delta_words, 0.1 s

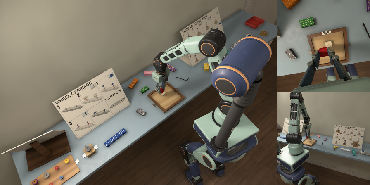R 39 1116 865, -1 100 1, 77 0 64, 30. Base. Camera 1217, -8 79 60, 99 10 0

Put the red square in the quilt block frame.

R right 29 down 18 near 2 cw 3 tipright 1 close 6 B500500500
